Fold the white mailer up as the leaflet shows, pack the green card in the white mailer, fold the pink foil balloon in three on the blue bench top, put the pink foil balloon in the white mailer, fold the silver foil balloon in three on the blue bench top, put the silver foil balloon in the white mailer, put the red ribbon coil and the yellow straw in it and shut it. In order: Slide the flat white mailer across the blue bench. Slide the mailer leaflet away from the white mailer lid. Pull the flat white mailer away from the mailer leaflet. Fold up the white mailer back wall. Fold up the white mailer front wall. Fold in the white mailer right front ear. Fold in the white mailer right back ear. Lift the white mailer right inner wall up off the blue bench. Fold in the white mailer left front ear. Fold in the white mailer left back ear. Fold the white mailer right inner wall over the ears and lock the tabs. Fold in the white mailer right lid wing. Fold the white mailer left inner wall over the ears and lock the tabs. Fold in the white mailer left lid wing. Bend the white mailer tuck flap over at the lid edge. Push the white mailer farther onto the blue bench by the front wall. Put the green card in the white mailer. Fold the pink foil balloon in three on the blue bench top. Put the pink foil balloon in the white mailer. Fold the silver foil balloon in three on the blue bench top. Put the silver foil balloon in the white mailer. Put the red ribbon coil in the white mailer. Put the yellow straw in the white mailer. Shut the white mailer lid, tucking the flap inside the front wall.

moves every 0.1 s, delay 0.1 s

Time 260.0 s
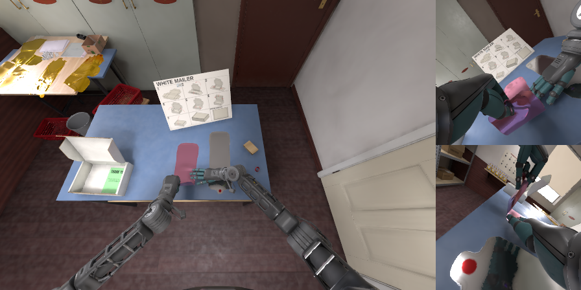C564 R493713298481598503403480512029t556604575i526643597m504653602r482645598e581645231 L459680286500598521500521402000t515460625i516446626m506455564r490458557e393629186 E500564

L501498521481500500500
L501501522481500500500
L501504523480500500500
L501505525480500500500
L501507526481500500500
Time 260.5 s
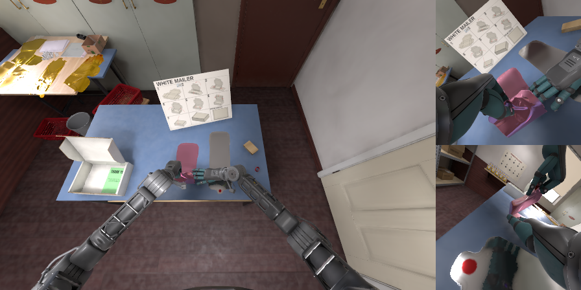C564 R493713298481598503403480512029t556604575i526643597m504653602r482645598e581645231 L459680297500599485499485401000t515460625i516446626m506455564r490458557e398635208 E500564

L501510526481499500500
L501518529481499500500
L501525531483500500500
Rm501492509 L501527526488500500500
L500525519493500500500
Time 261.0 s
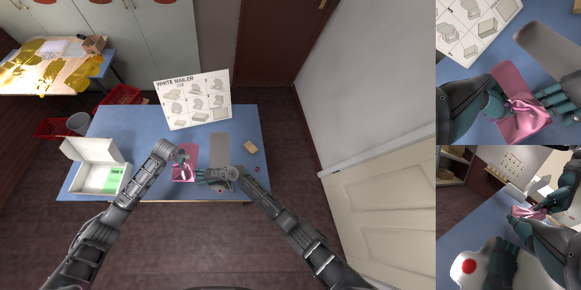C564 R493713298481598503403480512029t556604575i526643597m505653602r482645598e581645231 L459689312500588453499453412000t515460625i516446626m506455564r490458557e411637232 E500564

L500524513
R501504497499500498500 L499522511
L499519506
Rm500491508 L499515502
L500508499
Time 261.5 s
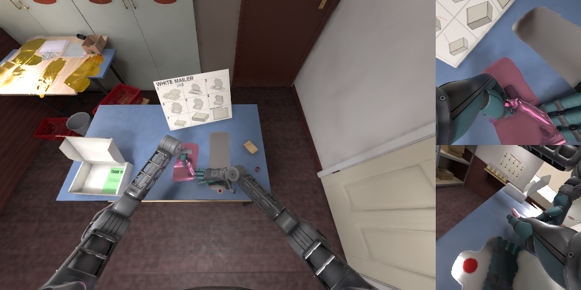C564 R493713298480598503403480512029t556604575i526643597m504654602r482645598e581645231 L459700318500586450499450414000t515460625i516447626m506455564r490458557e418637240 E500564

hold
L501504498
Rm501492508
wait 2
R503497498
R505491498
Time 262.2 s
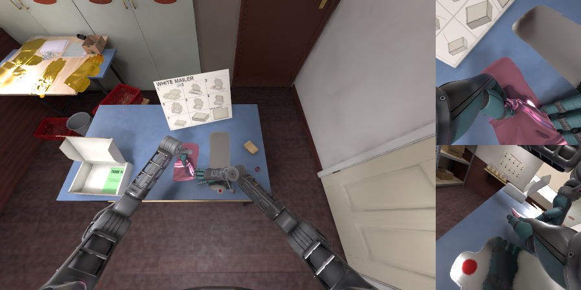C564 R493712298480598503403480512029t556604575i526643597m504653602r482645598e581645231 L459700318500587450499450413000t515462625i517448625m506455564r490458557e419637240 E500564

R515491500
R525493502m501498502
R528492503500500501500m500503497
R525489502500500504500m499506494
R517482501501500510500m499506494
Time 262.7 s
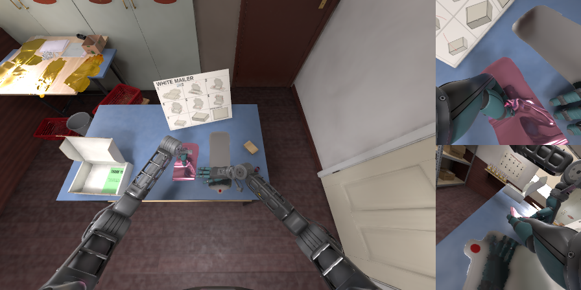C564 R503708299480598503403480512026t556604575i526643597m505647608r482645598e588644230 L459700318500587450499450413000t515462625i517448625m506455564r490458557e418637240 E500564

R509476499502500514500m499505496
R503483499502500510500
Rm500501499
R499499500500500501500m500501499
Rm500502498
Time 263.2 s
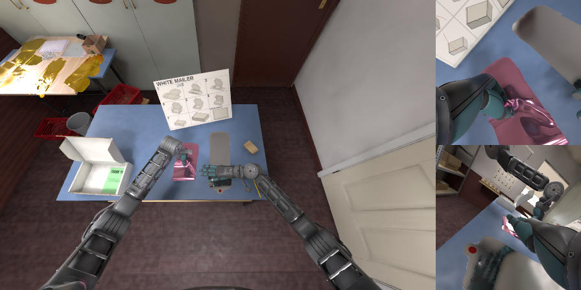C564 R506700299466594505407466512029t556604575i526643597m504653603r482645598e594643225 L459700318500587450499450413000t515462625i517448625m506455564r490458557e418637240 E500564

Rm500502498
Rm500502498
hold
R501501499
hold
hold
R501500499
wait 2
R480502498
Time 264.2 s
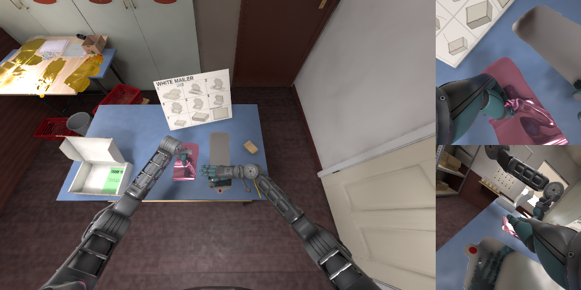C564 R506700299466594505407466512030t556604575i526643597m504654601r482645598e594643225 L459700318500587450499450413000t515462625i517448625m506455564r490458557e419637240 E500564

R460503497
R450503496
R454505496
R463510497
R474515497
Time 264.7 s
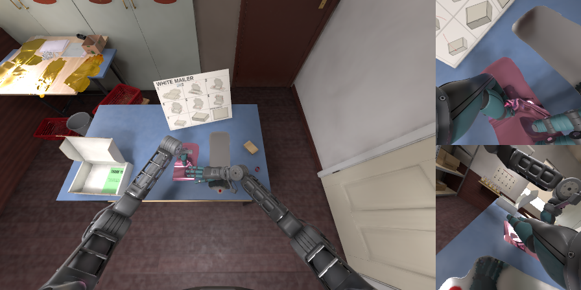C564 R487702297466594505407466512030t556604575i526643597m504654602r482645598e582645229 L459700318500587450499450413000t515462625i517448625m506455564r490458557e419637240 E500564

R486521498
R493524498
R497523498500500500500
R500521497
R501517497
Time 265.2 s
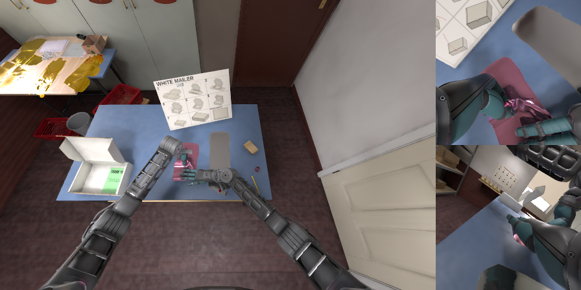C564 R479713296466594504407466512030t556604575i526643597m504654602r482645598e572646230 L459700318500587450499450413000t515462625i517448625m506455564r490458557e419637240 E500564

R502514496
R501509491
R501507485r501499501
R501506480
R501505480i502498503m502499501r502498503
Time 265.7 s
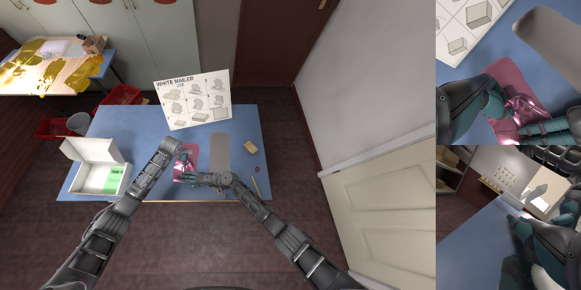C564 R479718294465593505407464512032t556604575i525645595m503656599r481646595e571647228 L459700318500587450499450413000t515462625i517449625m506455564r490458557e419637240 E500564

R502505485i502497503m503498501
Ri502498502m503498502r502497504
Ri501499501m504497502r502496504
Ri501498502m504497501r503496504
R502505495i500498503m504498500r502496505
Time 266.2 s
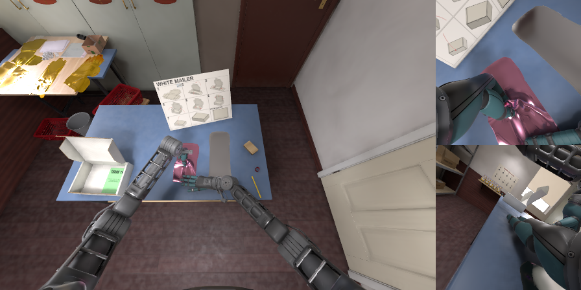C564 R479718289464593505408464513031t556604575i527644596m502656599r482646596e573647225 L459700318500587450499450413000t515462625i517449625m506455564r490458557e419637240 E500564

Ri500497503m504499499r502496505
Rm503497502
Rr502495506 L500502497
Rm501498503 L500496496
Rm500498503r503494506 L500489495
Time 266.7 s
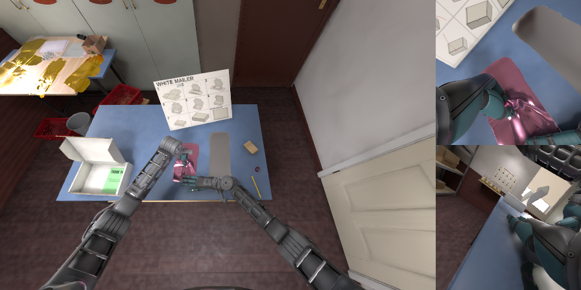C564 R479718289464593506408464512030t556604575i527644596m506655598r482646596e573647225 L459700318500587450499450413000t515462625i517448625m506455564r490458557e418637240 E500564

Rm499498503 L500485494
Ri501497504m499496505r502494506 L500485493
Rm498496506r502494506 L500486491
Rr502494507 L500487491
Rm498495506 L500492494
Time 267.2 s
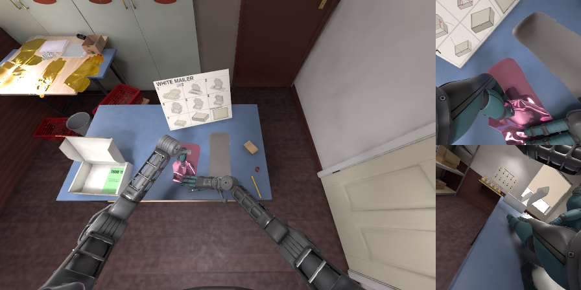C564 R479717289464593506408463512030t556604575i527643597m506654600r483645597e573647225 L459693315500587450499450413000t515461625i517448626m506455564r490458557e416637237 E500564

Ri501498502m498495506
hold
Rm497495506r501495506
hold
L500501501
Ri500499501m497494506 L501507505500502500500
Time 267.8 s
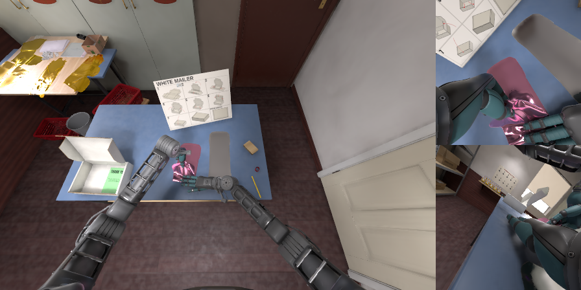C564 R479717289463593506408463512030t556604575i527643598m505654601r482645598e573647224 L459691313500587450499450413000t515461625i517448626m506455564r490458557e415637237 E500564

Rm498494507r502494505 L502512508500504500500
L503514508500504500500
Rm498494507 L503515506
Rr502495505 L501514503
L500512502
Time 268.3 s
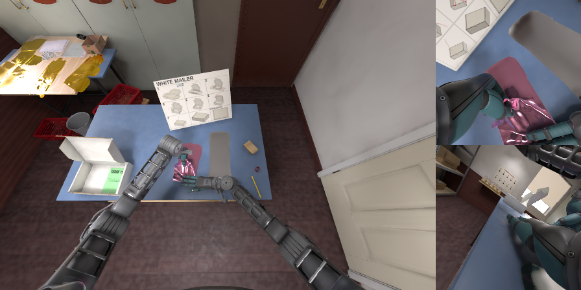C564 R479717289463593506408463512030t556604575i527643598m504654601r482644598e573647224 L460697317497586450495450414000t515461625i517448626m506455564r490458557e418637240 E500564

Rm498493507 Lt500495498i500502499m500501503r500501502
Ri500499500 L501501500500501500500t500507499i499490500m500500506r500501505
Ri501500500 Lt500514499i498483500m500500506r500502507
Ri501500500r501496505 Lt500515499i498482500m500499504r500501506
Ri500499502m499493507 Lt500510500i498483500m500500502r500501504
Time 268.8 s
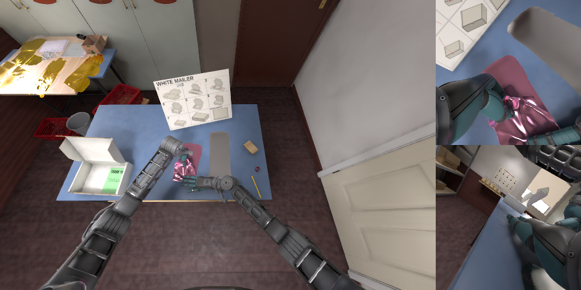C564 R479717289463593506408463512029t556604575i527643597m504654601r483644598e573647224 L460700317497586450494450414002t515466624i516444625m506455570r490459562e419637240 E500564

Ri499500500 Li498484501m500500502r500500502
Rm499492508 Li498483502
Rm500492508 Li498483502
Rr502496504 Li498482503m500501501
Rr503496504 L500501500i498481503
Rm501492508 Li498480503m500501501
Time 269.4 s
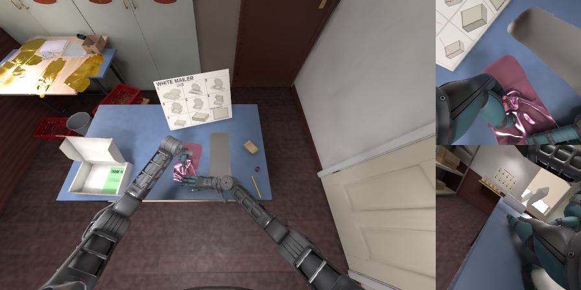C564 R479717289463593506408463512030t556604575i527643597m503654601r482644598e573647224 L460700317497586450494450414015t515476624i516437623m506455573r490460566e418637240 E500564

L500501500i498479503
Rm501492509 Li497478503
Rr503497504 L501500501i497477503
Rm501492509 L501495505i497477502
Rm502491509 L501489509i497477501
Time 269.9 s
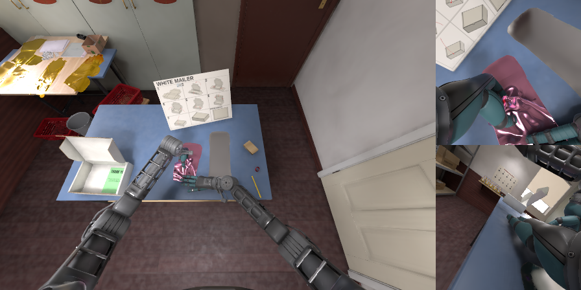C564 R479717289463593506408463512030t556604575i527643597m503654601r482645597e573647224 L460699317497586450494450414016t515476624i516434625m506456574r490460566e418637240 E500564

L501485511
L500481510501499500500t500507500i500485498
Rm502491509 L497476505505499500500t500515500i502496499
L494474498509499500500i502503500
Rm502491510 L490473491513498500500i501507500e473500478
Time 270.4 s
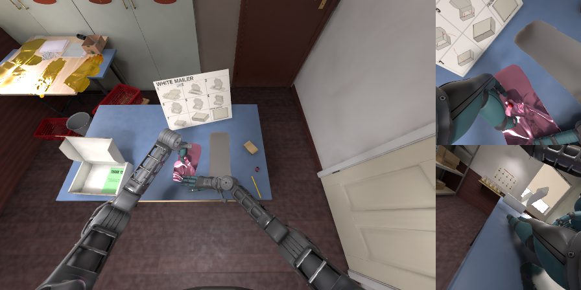C564 R479717289463593506408463512030t556604575i527643597m504654601r484645598e573648224 L460690322497588453495453412035t515482624i514407625m506456574r490460566e418635243 E500564

R502507494r500497504 L487471487516498499500
R502506486499496497500 L486471483517498499500
R502506476499494497500r500496504 L488474478515499499500t500501500
R502507472499493496500m502490510r500496503 L489484468512501499500
R502505475499494496500r500497502 L489494459509503499500
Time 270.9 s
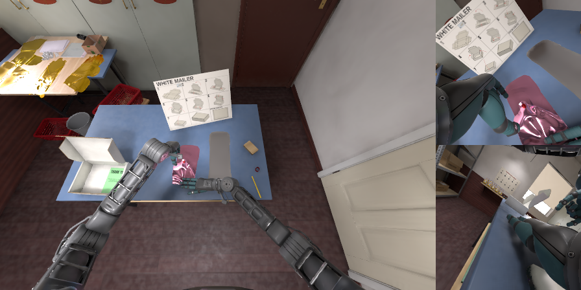C564 R479717285463593504408463509029t556604575i526643597m504654602r483645598e574648223 L454675316499598479498479402041t515491624i515414625m506456574r490460566e403634227 E500564

R501501483 L488501452507504500500
R499494491 L489504449506505500500
R499482497499498497500r499499501 L489504448505505499500
R502471501m502494505r499502499 L489504449505505499500
R506463506500500498500m500503497r499503498 L489504450505505500500
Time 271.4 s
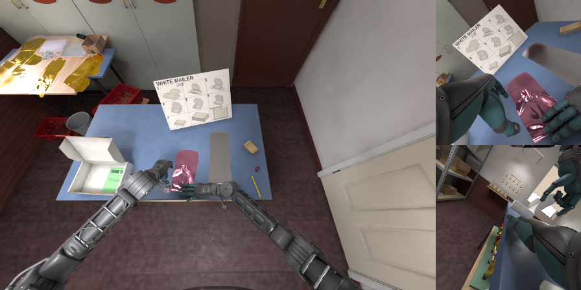C564 R478713278465593502407465504026t556604575i526643597m506646610r483642600e578648220 L448674292500600493491493401041t515492624i515414625m506456574r490460566e386625201 E500564

R512462509499501497500m499508492r500502498 L490504454505505500500e473454467
R521468516499501495500m498508492 L495502472e481467485
R529477525499502492500 L499501491e492487497
R535482530499502491500r500499500 L501501501500500500500e499499500
R535484529499503491500m500501499r500499500
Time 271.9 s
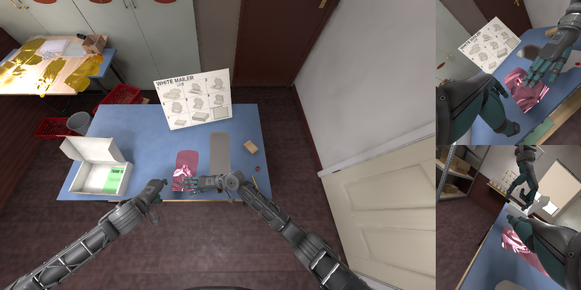C565 R487696285472596502404472506029t556604575i526643597m505652603r483642601e587646224 L444675274500600500484500401041t515492624i515414625m506456574r490460566e376608187 E500564

R534484527499503491500r500503495
R534484528499503491500
R535483530499503491500
R532486526499502492500r499504495
R518492515500501495500
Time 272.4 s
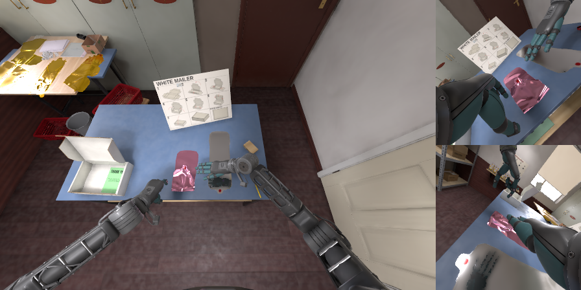C564 R506687301488599501401488511029t556604575i526643597m504653602r483642602e594640234 L444675274500600500484500401041t515492624i515414625m506456574r490460566e376608187 E500564

R505498505
R499500499
hold
hold
hold
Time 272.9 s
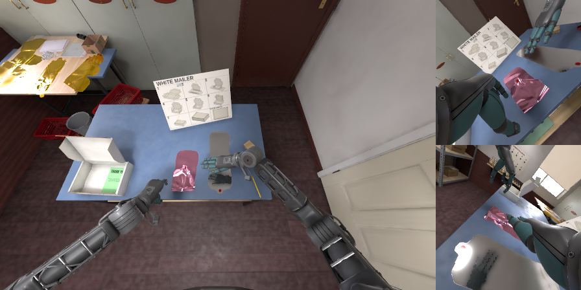C564 R511685305493600501401493512029t556604575i526643597m504653602r482642601e596639236 L444675274500600500484500401041t515492624i515414625m506456574r490460566e376608187 E500564

L500500500
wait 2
R486512508500500502500 L515505493505495499500t500499500i500503500
R471523517500500505500 L529509485511490499500i500501500
R465528519500500506500 L533511481514488499500
R467528518501500506500 L527510483516490499500
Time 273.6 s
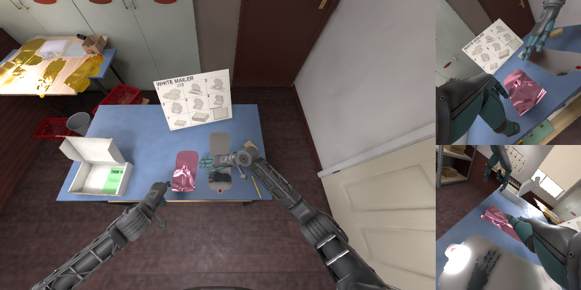C564 R505690309489599501401489512029t556604575i526643597m504653602r482642601e590640239 L450677272500600508492508401040t515491624i515416625m506456574r490460566e384616180 E500564

R474529515 L517510485518494499500
R483531509501500503500 L509510484519498500500
R492531503 L504510484518500500500e529489460
R498530501 L503511485517500501500e521490472
R501524501 L502512486518500501500e508494487
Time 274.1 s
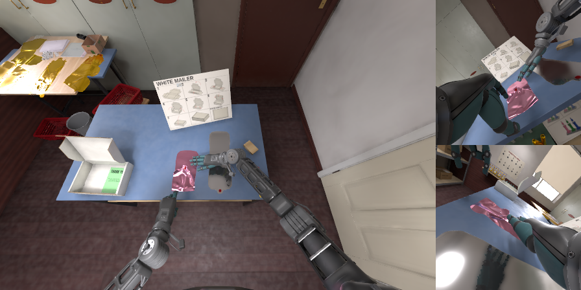C565 R493706315483598501402483512029t556604575i526643597m504653602r482642601e575640244 L459682265500592538502538408040t515491624i515415625m506456574r490460566e405619155 E500564

R502516500 L502513487519501501500e499499500
R502508493 L501516488519501500500e494505510
R502505484500499499500r500499500 L501519489519500500500
R502504478r501500500 L501522490519500500500
R502504476499498498500m500498503r501500499 L501524490519501500500
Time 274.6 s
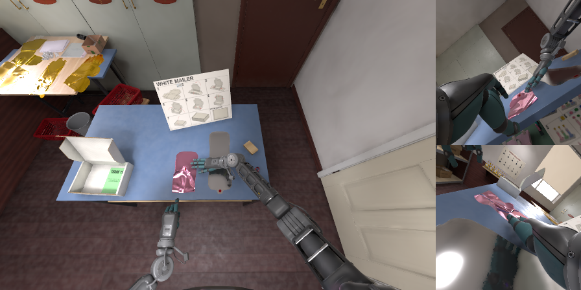C564 R494713313481598503403481512030t556604575i526643597m504655600r482644598e574641242 L459690258498575566501566425040t515491624i515415625m506456574r490460566e405620155 E500564

R502503476499497498500r501500499 L500523497517501499500
R501503476499497498500m501497504r501500498 L500521507514500499500
R501503476499497498500m501498502r501500498 L500519517510500500500
R501503476r501500497 L500517524507500500500
R501503482499498498500m502497503r501501496 L500511519
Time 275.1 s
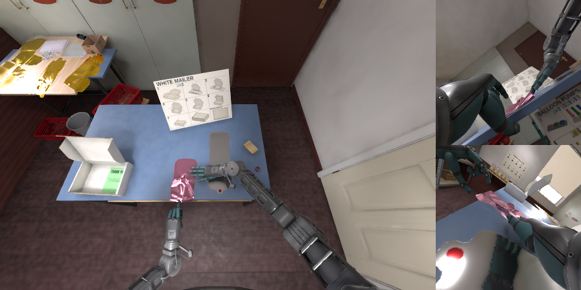C564 R494713301481598502402481508030t556604575i526643597m504655600r482645598e579644234 L460701260499553585501585447040t515491624i515415625m506456574r490460566e410632167 E500564

Rm502495505r501502493 L500504508
Rm502494506r500502497
Rr500500502
Rm502493507
Rr500498504
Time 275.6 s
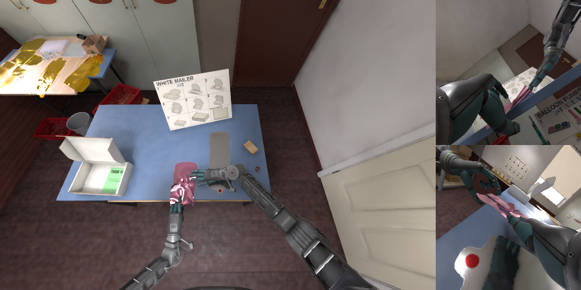C564 R494713297481598502402481507030t556604575i526643597m504655599r483647593e581645232 L460703265499550586501586450040t515491624i515415625m506456574r490460566e412635171 E500564

Ri501500501m501493508
hold
Rm501493509
Rm501492509
Ri499500500m501492509
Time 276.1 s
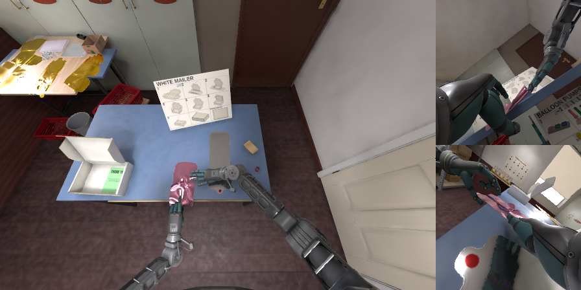C564 R494713297481598502402481507030t556604575i527644597m504655600r483645597e580645232 L460703265499550586501586450040t515491624i515415625m506456574r490460566e412635171 E500564

Rm501492509
Rm501491509 Lt500496500i500506500
Rm501491509
Lt500496500i500506500
Rm501491510 Lt500497500i500505500
Lt500497500i500505500
Lt500497500i500504500
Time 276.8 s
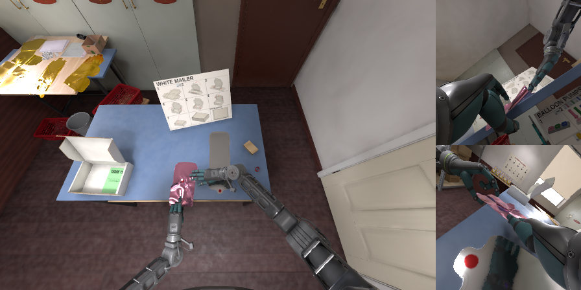C564 R494713297481598502402480507030t556604575i526644597m505654601r483645597e581645232 L460703265499550586501586450032t515487624i515422625m506456574r490460566e412635171 E500564

Lt500496500i500504500
Lt500496500i500504500
Rm500490510 Lt500496500i500504500
Lt500496500i500504500
Lt500495500i500504500
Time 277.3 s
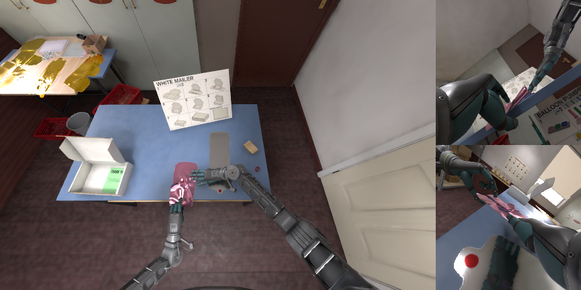C564 R494713297480598502402480507030t556604575i526644597m505654601r483645597e581645232 L460703265499550586501586450023t515481624i515429625m506456574r490460566e412635171 E500564

R502504497 Li500504500
Lt500495500i500504500
Lt500495500i500504500
Lt500495500i500504500
Lt500495500i500504500
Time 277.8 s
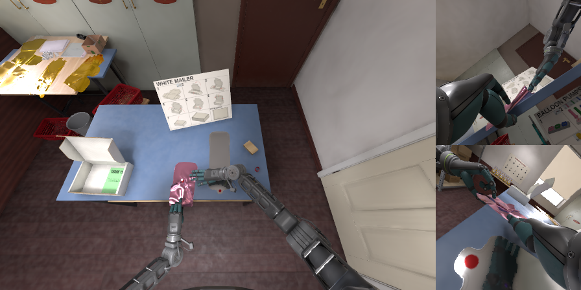C564 R494713297480598502402480507030t556604575i526644597m504654602r483645597e581645232 L460703265499550586501586450014t515474625i515434625m506456574r490460566e412635171 E500564

Lt500495500i500504500
Lt500495500i500504500
Lt500495500i501505500
Lt500495500i501505500
Rm501490510 Lt500495500i501505500
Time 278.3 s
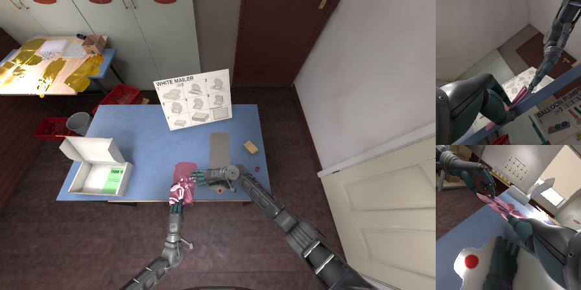C564 R494713297480598502402480507030t556604575i526644597m504654602r483645597e581645232 L460703265499550586501586450004t515467625i516441625m506456574r490460566e412635171 E500564

Lt500495500i500505500
Lt500495500i500505500
Lt499495500i500505500
Lt500495500i501506499
Lt500493499i501507498
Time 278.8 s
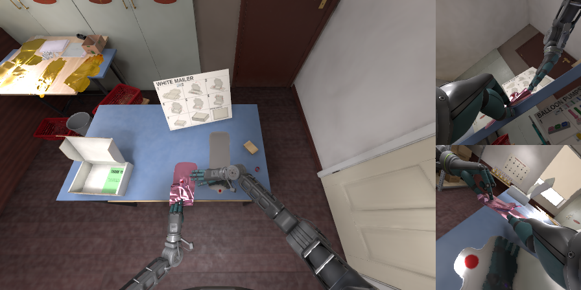C564 R494713297480598502402480507030t556604575i526644597m504654602r483645597e581645232 L460703265499550586501586450000t515461625i516445626m506456574r490460566e412635171 E500564

Lt500493499i501504499
Lt500493499
Lt500495498i501507498
Lt501491496i502513496m500500497r500500497
hold
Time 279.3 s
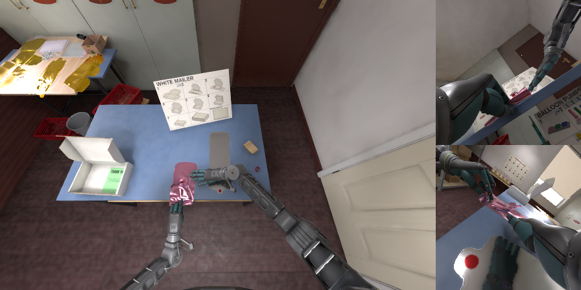C564 R494713297480598502402480507030t556604575i526644597m504654602r483645597e581645232 L460703265499550586501586450000t515459625i516444627m506456574r490460566e412635171 E500564

Rm501489510 Lm500500497r500500497
Lm500500497r500500497
L501501499500500500500m500500497r500500497
Lm500500497
Lm500500497r500499497
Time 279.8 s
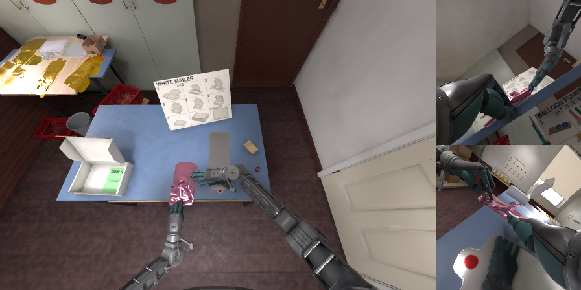C564 R493713297480598502402480506029t556604575i526644597m505653602r483645597e581645232 L460703265499550587501587450000t515460625i516446626m506456569r490460561e412635171 E500564

Rm500490510 Lm500500497
Lr500499498
Lm500499498r500499499
Lr500499499
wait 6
Rm500490511
hold
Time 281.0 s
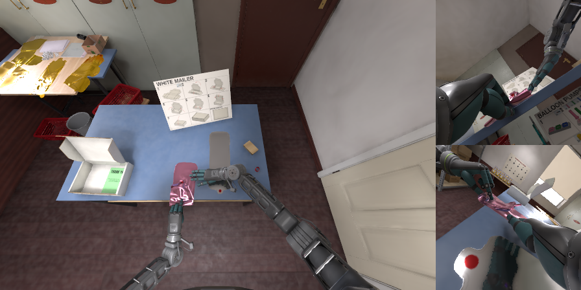C564 R493713297480598502402480506030t556604575i526644597m505653602r483645597e581645232 L460703265499550587501587450000t515460625i516446626m506455564r490458558e413635171 E500564

L500493502497501500500
L499475507490502501500e482482484
L498464512484503501500e478475477
L500468513481502500500
L501476515481501500500
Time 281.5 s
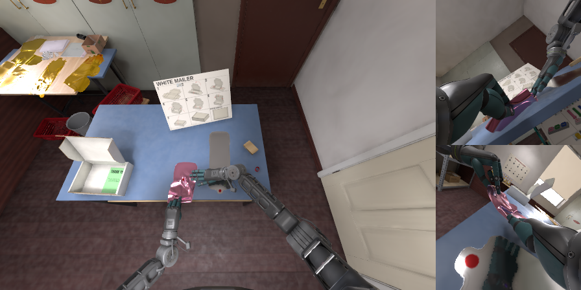C564 R494712297480598502402480506030t556604575i526644597m504654602r483645597e581644232 L459693269501564577499577436000t515460625i517446626m506455564r490458557e407629166 E500564

Rm500490510 L502480515481500500500
L501483514483500501500
L501486512485500501500
L501488512487500500500e499504507
Rm500490510 L501489514487500500500e473506528
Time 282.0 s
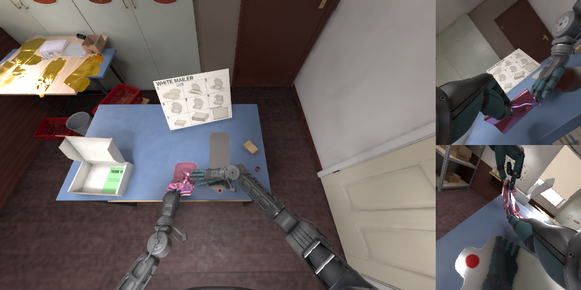C564 R494712297480598502402480506030t556604575i526644597m504654602r483645597e581645232 L459684276501585553499553415000t515460625i517446626m506455564r490458557e415626155 E500564

L499491517484500501500
L500493519481500501500
Rm500490509 L502494519480500500500
L502495519480500500500
L501495519480500500500
